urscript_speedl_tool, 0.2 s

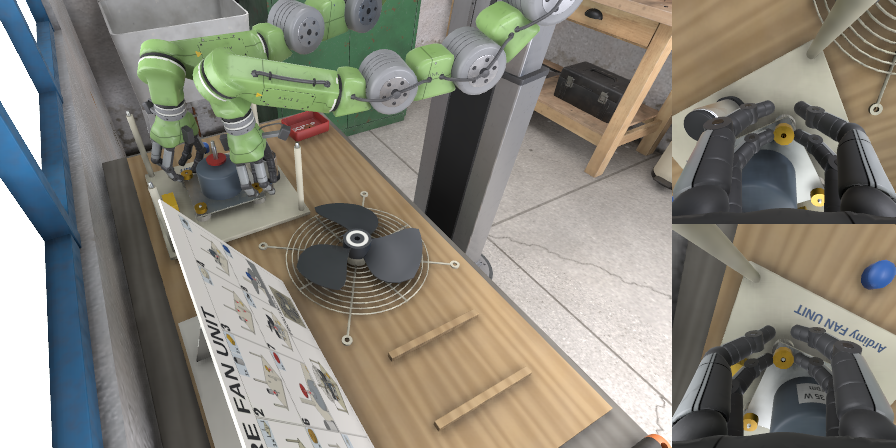R -350 570 776, -14 99 9, 59 1 81, 16, tips 18 -16 146, 18 15 146, -18 19 147, -18 -20 147. L -153 565 711, 17 98 6, 0 6 -100, 20, tips 18 18 146, 18 -18 147, -18 -18 146, -18 19 147. Base. Camera 630, 0 69 72, 100 -1 0

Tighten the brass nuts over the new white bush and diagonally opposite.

speedl(in_tool([0.002, -0.001, 0.002, 0.00, 0.01, 0.05]), a=5) # right
rq_move(196) # right
set_thumb([0.000, -0.005, 0.000]) # right
set_index([0.000, 0.000, 0.000]) # right
set_middle([0.000, 0.008, -0.001]) # right
set_ring([0.000, -0.005, 0.000]) # right
speedl(in_tool([-0.001, 0.002, 0.021, 0.00, 0.00, 0.00]), a=5) # left
rq_move(213) # left
set_thumb([0.000, 0.000, 0.000]) # left
set_index([0.000, 0.000, 0.000]) # left
set_middle([0.000, 0.000, 0.000]) # left
set_ring([0.000, 0.000, 0.000]) # left
set_base([0.000, 0.000, 0.00])
